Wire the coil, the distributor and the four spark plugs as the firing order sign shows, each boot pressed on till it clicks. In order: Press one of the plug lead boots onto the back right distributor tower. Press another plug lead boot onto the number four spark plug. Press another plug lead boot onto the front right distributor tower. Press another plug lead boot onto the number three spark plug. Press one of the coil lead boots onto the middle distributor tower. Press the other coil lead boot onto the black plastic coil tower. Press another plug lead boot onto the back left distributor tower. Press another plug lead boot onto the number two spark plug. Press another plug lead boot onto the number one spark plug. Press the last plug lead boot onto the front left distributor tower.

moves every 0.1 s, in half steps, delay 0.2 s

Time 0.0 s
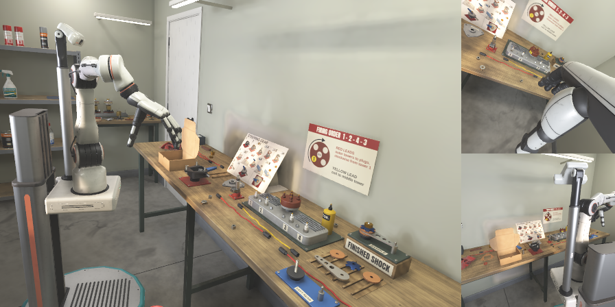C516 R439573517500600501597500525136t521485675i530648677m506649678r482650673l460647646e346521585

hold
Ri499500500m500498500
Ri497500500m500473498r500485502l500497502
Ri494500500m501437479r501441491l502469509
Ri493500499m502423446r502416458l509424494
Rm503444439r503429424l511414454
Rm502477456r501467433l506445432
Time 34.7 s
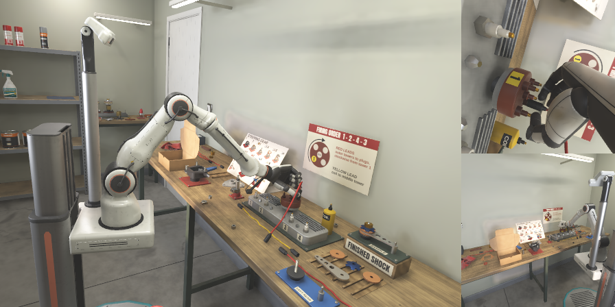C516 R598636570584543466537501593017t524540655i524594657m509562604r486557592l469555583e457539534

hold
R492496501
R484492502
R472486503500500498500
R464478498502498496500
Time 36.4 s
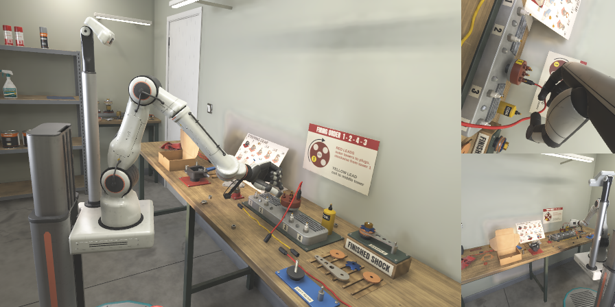C516 R568623537590541486517498599017t524540655i524594657m509562605r486557594l470555585e429524516

R462516432498492518500
R469528441496492521500
R477548454495488525500
R482562466495486529500
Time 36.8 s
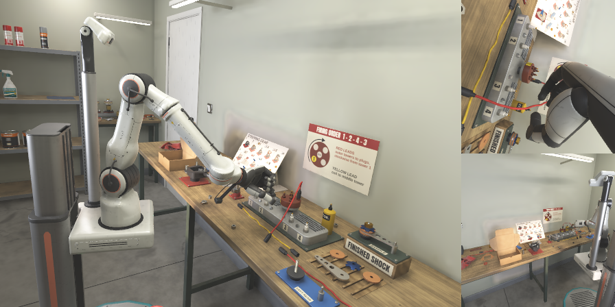C516 R559626523586551492509500600017t524540655i524594657m509562605r486557594l470555585e426523513

R487570469495484531500
R487570471493484531500
R487564475493486529500
R488552479493488525500
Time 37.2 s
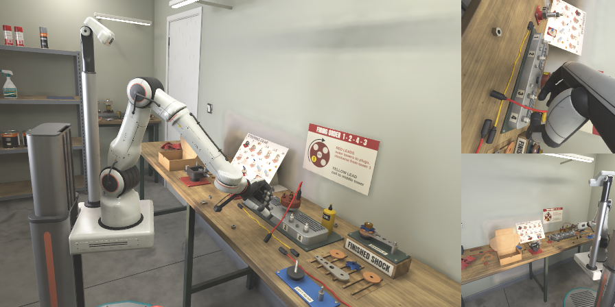C516 R555642517573568500496504600017t524540655i524594657m509562605r486557594l470555585e436527508

R491538487494490519500
R495524492495494513500
R496510496
R498500498
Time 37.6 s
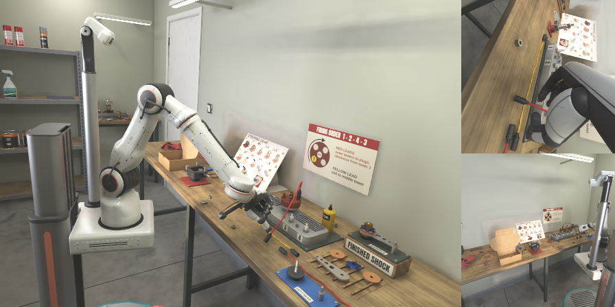C516 R552651514563578503487507599017t524540655i524594657m509562605r486557594l470555585e444531505

hold
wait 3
R498498504
hold
hold
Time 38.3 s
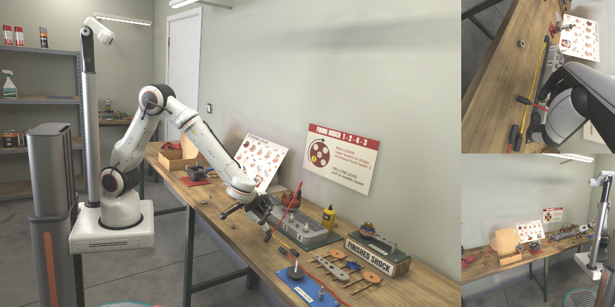C516 R552652513562578502487507599017t524540655i524594657m509562605r486557594l470555585e444531505

hold
R503512508498500504500
R508528517497502510500
R517546528496502517500
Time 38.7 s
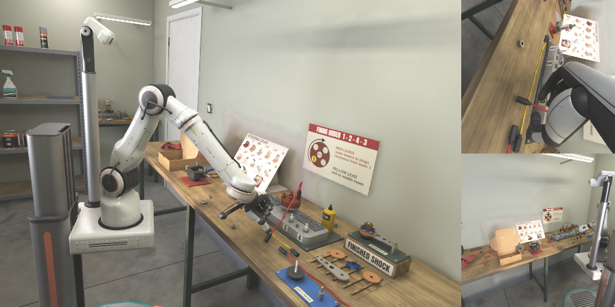C516 R553652514562578502487507599017t524540655i524594657m509562605r486557594l470555585e445531505

R524554534494502519500
R523550526496502515500
R520536514499502506500
R513522505
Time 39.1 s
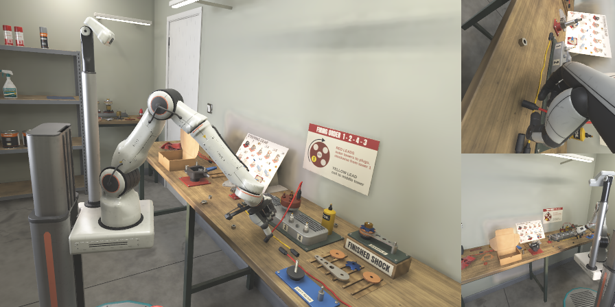C516 R556663520552586499488509599017t524540655i524594657m509562605r486557594l470555585e455537506

R508512501500500500500
R504504500
hold
hold
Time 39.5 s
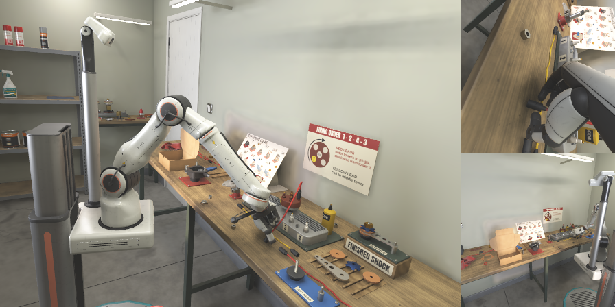C516 R559668521550587498488509599017t524540655i524594657m509562605r486557594l470555585e459539506

hold
hold
hold
R498498498
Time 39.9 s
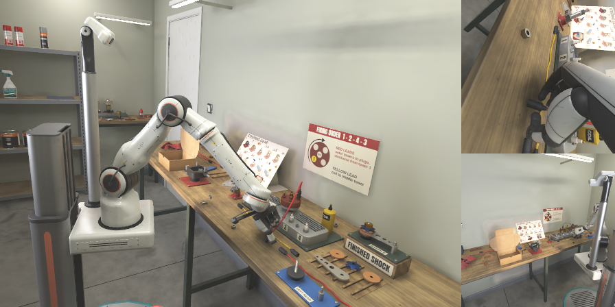C516 R559668521550587498488509599017t524540655i524594657m509562605r486557594l470555585e459539506

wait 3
Rt500505500i500495500
hold
Ri500495500
Ri501495500
Rt500501500i501495500
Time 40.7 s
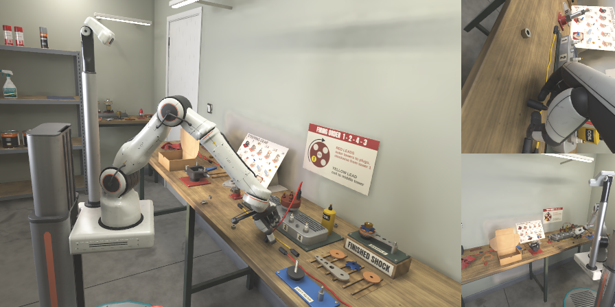C516 R559668521550587498488509599011t524544655i525590657m509562605r486557594l470555585e459539506

Rt500502500i501495500
Rt500503500i500495500
Rt500504500i500495500
Rt500504500i500499500
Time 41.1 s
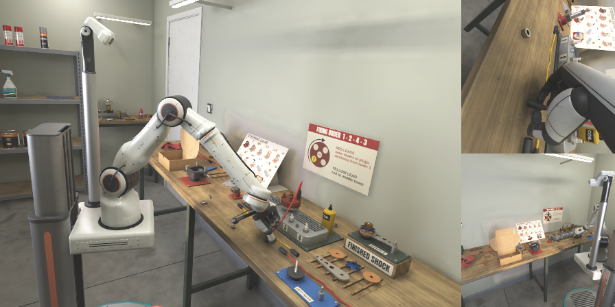C516 R559668521550587498488509599006t524546655i526584657m509562605r486557594l470555585e459539506

Rt501505497i501494496m500500499r500500498l500500499
Rt502512494i503487493m500500496r500500496l501500496
Rt503517491i504482489m500499495r500500496
Rt502516492i503483491m500500495r500500496l501501496
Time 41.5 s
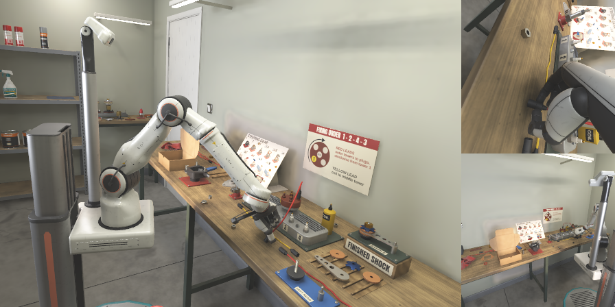C516 R559668521550587498488509599003t524548655i526582657m509562605r486557593l470555584e459539506

Rt502517492i502483491m500500495r500500496l501501496
Rm500500496r500500496
Rt503517493m500500496r500501496l501501497
Rm500500496r500501496l500501497
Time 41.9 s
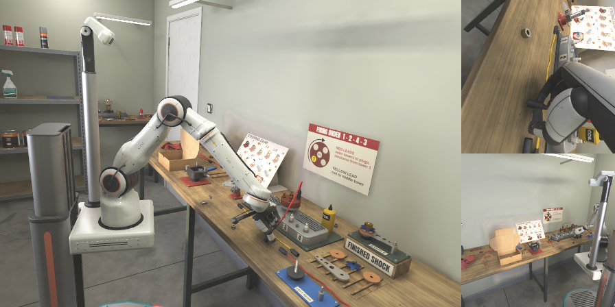C516 R559668521550587498488509599001t524549653i526581656m509562598r486557587l470556579e459539506

R498492500
R498486500m500500496r499501496l500501497
R502474500500500498500
R508464501502500496500m500501497r499502498l500501498
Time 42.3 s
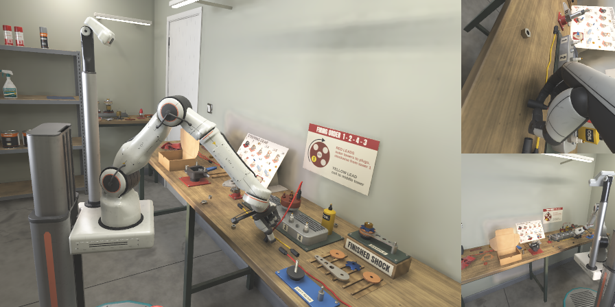C516 R559667521550587498488509599001t524549654i526581656m509561593r486558583l470557575e458539506

R520454502503500490500
R533450505504498483500m500502498r500502499l500501499
R543450505508498477500
R551452507509498473500
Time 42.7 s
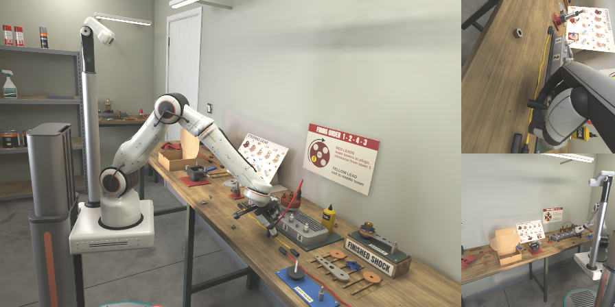C516 R563659521555584499488509599001t524549654i526581656m509562590r486559581l469559573e456537507

R557454506509496471500
R557456508511496469500
R557456508510496467500
R557456506510496467500
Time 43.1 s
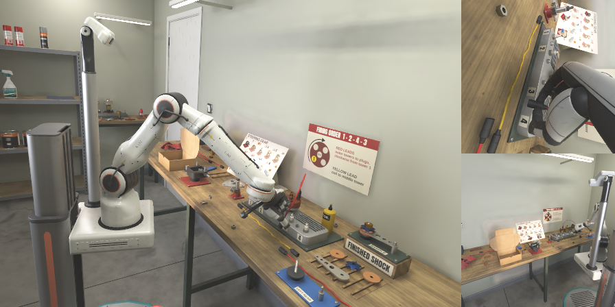C516 R576648523570571505487505599002t524549654i526581656m509564589r486560580l469559572e457538506

R555464506509498471500
R553472506508498477500
R545484507506498483500
R537498506505498487500
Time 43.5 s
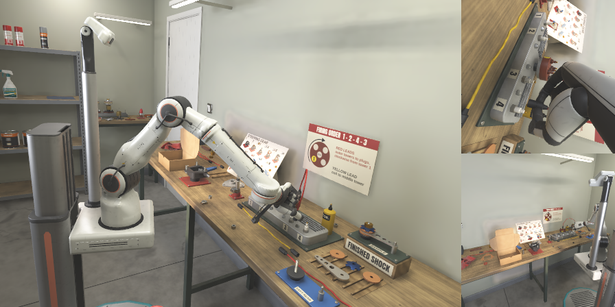C516 R590639525584554511486501599002t524549654i526581656m509564589r486560580l469559572e461541504

R525504505
R514506502
R506502501
hold
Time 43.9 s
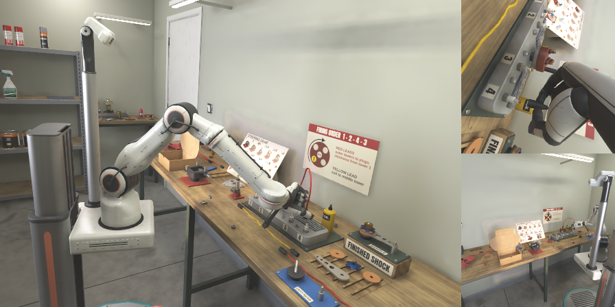C516 R598639526587548513485500599002t524549654i526581656m509564589r486560580l469559572e466545504

hold
R498498500
hold
R500502500504500498500t505525487i505476486m500500501r500501500
R502510500508500497500t506529484i506472482
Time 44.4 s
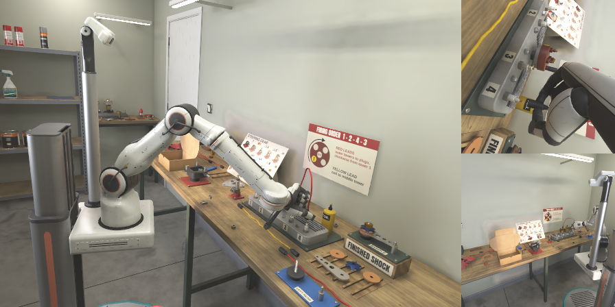C516 R598639526587547513485500599002t524549654i526581656m509564589r486560580l469559572e466546504

R502516498508500499500t506530483i507471481r499501499
R500512498i506471482
R498510498m500500499
R498510500
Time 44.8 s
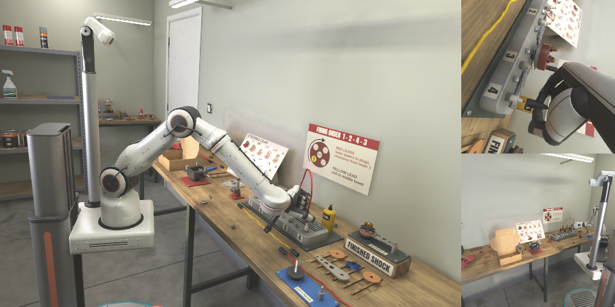C516 R599642526587546515485496599001t524550653i526580656m509564590r486561580l469559572e469548502

R498512500
R498514500
R498516498
R498516496
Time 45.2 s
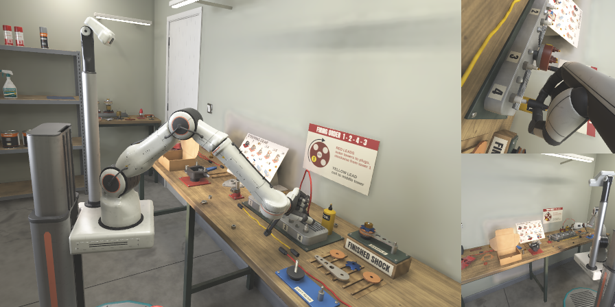C516 R599644526588546515485496599001t524550653i526580656m509564589r485561580l469559572e470550502

R497520494
R499528492
R499530492t505530484i507470480
R497534490
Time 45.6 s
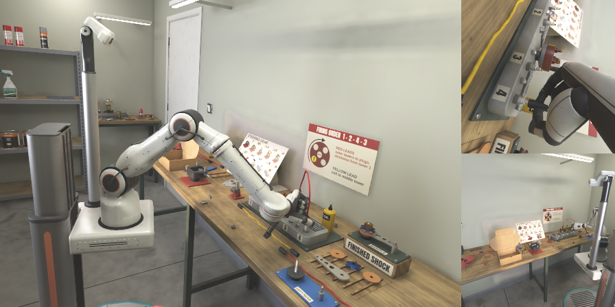C516 R599647526588545516485495599001t523550653i526581656m509564589r485561580l469559572e471551502

R497534490
hold
hold
hold
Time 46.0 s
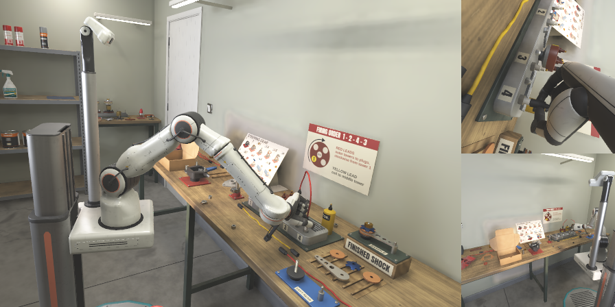C516 R600649526588545516485495599000t520553651i525582657m509564589r485561580l469559572e472552501

hold
R495512494
R498504496
R498498498
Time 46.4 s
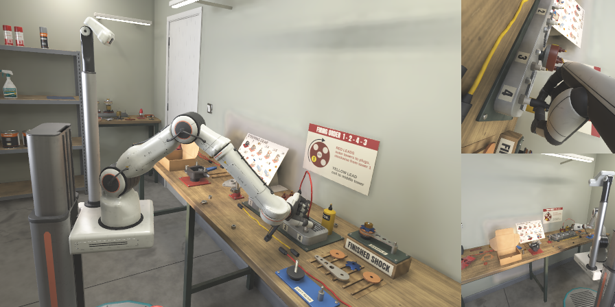C516 R600649526587546515485495599000t521553651i525583657m509564589r485561580l469559572e472552501

R498494498
R498492498
hold
hold
Rt504521490i505475485
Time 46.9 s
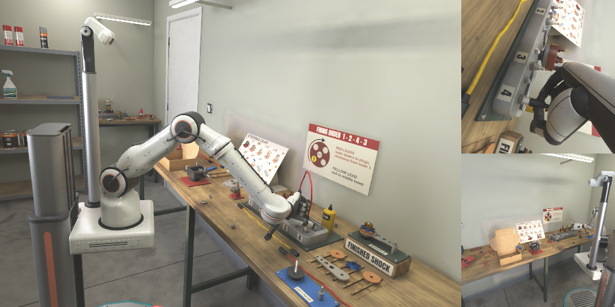C516 R600648526587546515485495599000t522552652i525582657m509564589r485561580l469559572e472552502

Rt502507497i502490496
Rt500499500i499500500
Rt500499500i499501500
R500496498t500499499i500501499
Rt500498500i500501499
Rt500494501i500506499m500499503r500499502l500499502
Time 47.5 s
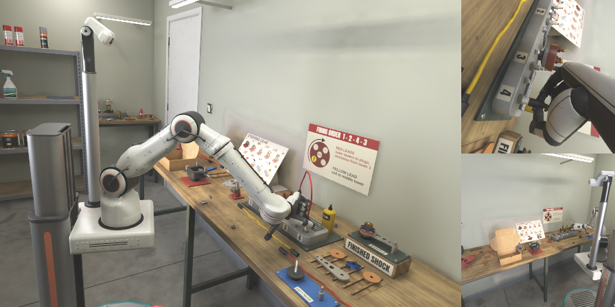C516 R600648526588546515485496599003t523550652i525585659m509564589r485561580l469559572e472552502

Rt501489502i499510498m500499508r500500505
Rt501492502m500497510r500498505l501497507
Ri499504499m500498510r500498509l501499504
Rt501499501i500499500m499500508l501498507
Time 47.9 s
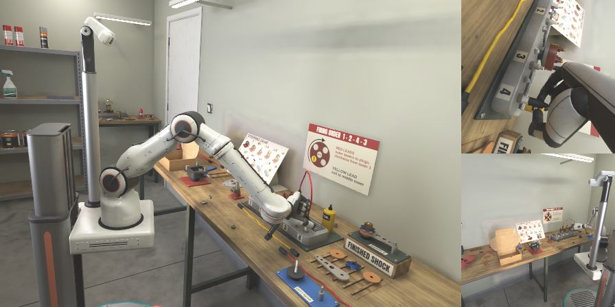C516 R600648525588546515485496599014t523542653i525593657m509562594r485560583l468558574e472552502

Rm499501506r500499506l501499506
Ri500499500r500499505
Rm500501503r500500503
Rm500501503r500499502l501500501
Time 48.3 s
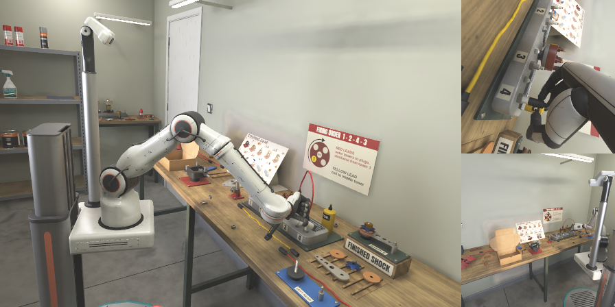C516 R600648525588546515485496599016t524540655i524594656m509561603r486558591l469556583e472552502

hold
hold
R492496499m500501502
R484494498
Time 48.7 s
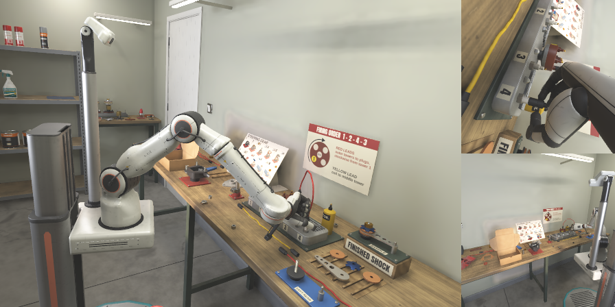C516 R600648525588546516485495599016t524540655i524594656m509561605r486557594l470555584e472552502

R472486497500502502500
R464474498502506504500m500500499
R464458502503514508500
R469448507503520512500
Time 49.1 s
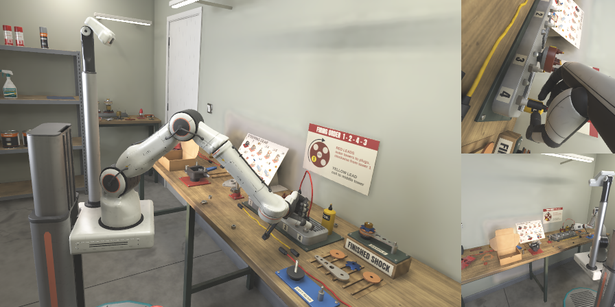C516 R596646525587546515486495599017t524540655i524594656m509562607r486557594l470555584e467547502

R473436513505524513500
R477428515506528515500
R480424516507528513500
R480422518509530511500
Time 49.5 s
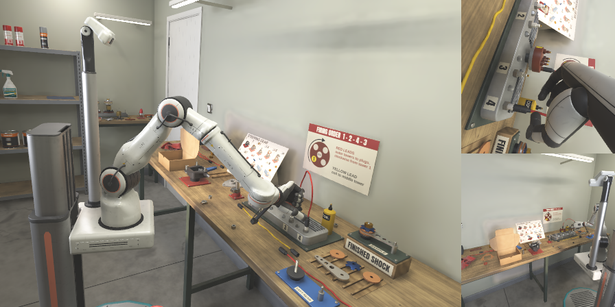C516 R590634526585553503503490600017t524540655i524594656m509562606r486557594l470555584e454536508

R480424516511530511500
R480426516511530509500
R479426514513530507500
R480424516515530506500
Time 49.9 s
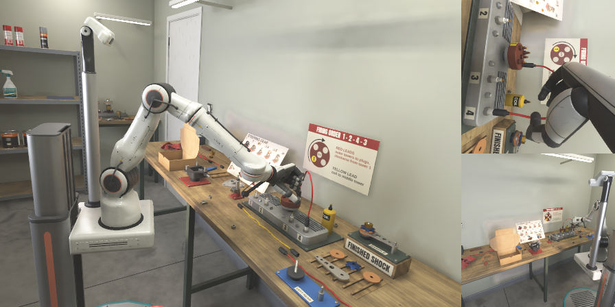C516 R585619529578561489526484595017t524540655i524594656m509562606r486557594l470555584e439527514

R480424516517530504500
R479424514516530502500
R479424514518530500500
R479426514520528500500
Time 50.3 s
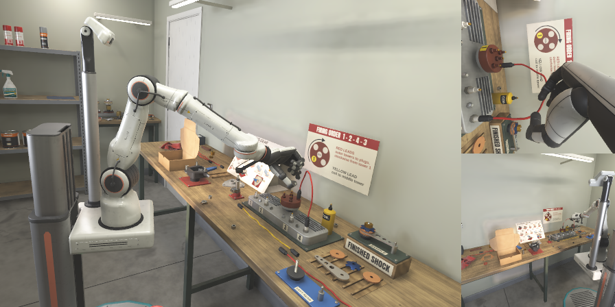C516 R581603532572566479548475584017t524540655i524594656m509562606r486557594l470555584e425523517

R479428514520528500500
R479426512522528500500
R479428512524526497500
R481430512524526497500
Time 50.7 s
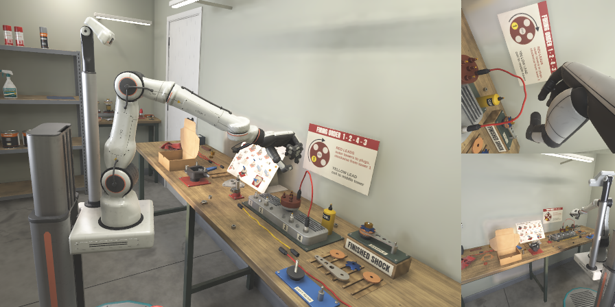C516 R577588535566570474565464567017t524540655i524594656m509562606r486557594l470555584e415522518

R483432512524524497500
R483434512524524497500
R481434510526524495500
R481438510524522495500
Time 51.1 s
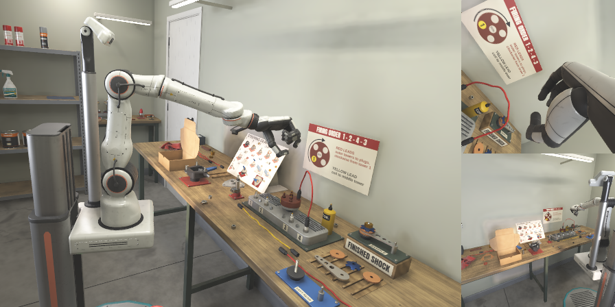C516 R573573538562574475575452545017t524540655i524594656m509562606r486557594l470555584e408521518

R485444510522520496500
R487452507520516496500
R490470505514510498500
R494480503508506499500
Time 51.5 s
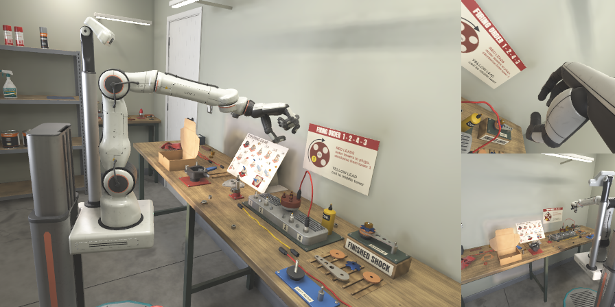C516 R569561541561576479579443522017t524540655i524594656m509562606r486557594l470555584e404521517

R498492500502504500500
hold
R500500498500500500500
hold
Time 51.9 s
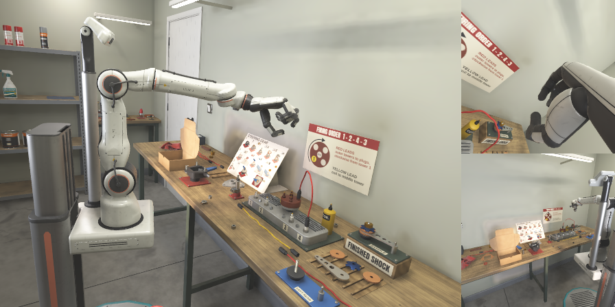C516 R568557541561577480580441516017t524540655i524594656m509562606r486557594l470555584e403521516

hold
R497498492502504500500
R495498487506508499500
R491498475510512501500
R490498465514518502500
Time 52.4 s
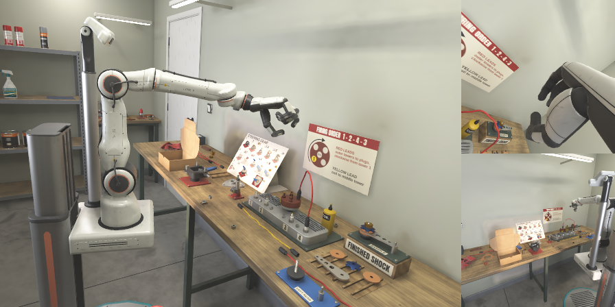C516 R568557540560577480580441513017t524540655i524594656m509562606r486557594l470555584e403521516

R489498457516524502500
R487500453518526502500
R487500453518528502500
R489504455518528502500
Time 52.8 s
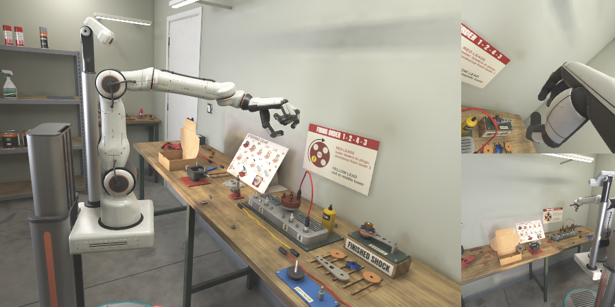C516 R566558533557580480581442495017t524540655i524594656m509562606r486557594l470555584e401521516

R494512460519528504500
R500524464517530504500
R505532467517530506500
R507540471517530506500
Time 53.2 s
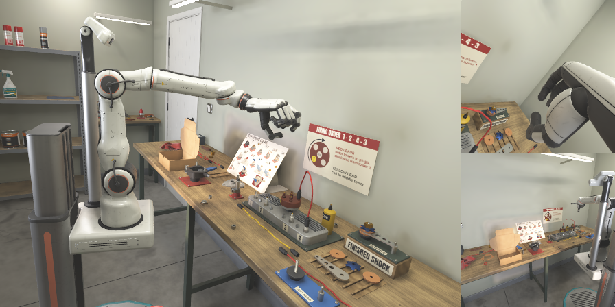C516 R564560524551584482578446470017t524540655i524594656m509562606r486557594l470555584e403521517

R509544471517530506500
R511544473515530504500
R509542473515532504500
R507544475513532505500
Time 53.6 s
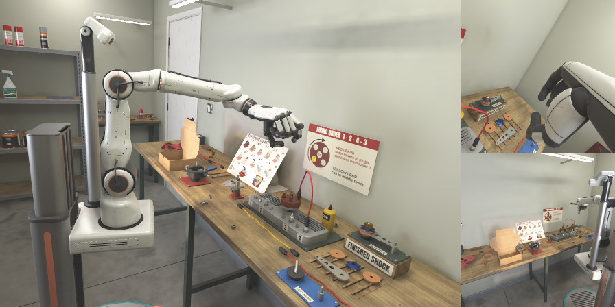C516 R565569517544588483571454446017t524540655i524594656m509562606r486557594l470555584e411521518

R509542475512530503500
R509542473512532503500
R509542473512532501500
R507542475510532501500
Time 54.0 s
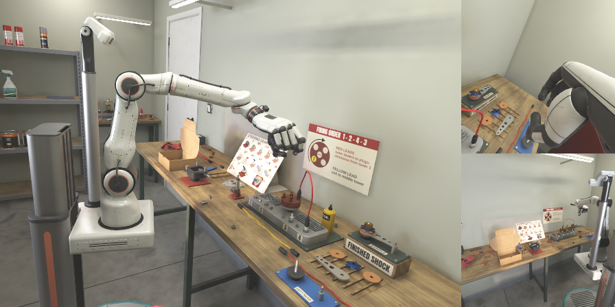C516 R567579512537591483556463426017t524540655i524594656m509562606r486557594l470555584e421522521

R507542475510534501500
R509542475510534499500
R509544475508534499500
R507542475508534499500
